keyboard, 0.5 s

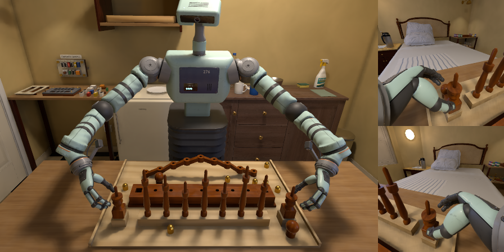R -240 496 543, 71 71 1, 1 0 -100, 50, tips 13 8 104, 20 71 105, 5 71 105. L 349 499 548, -70 71 -1, -1 0 100, 50, tips 12 -8 105, 20 -71 105, 6 -71 105. Base. Camera 611, 0 42 91, 100 -1 0

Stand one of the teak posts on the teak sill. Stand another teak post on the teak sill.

R> d10 f29 s2 L> a13 f26
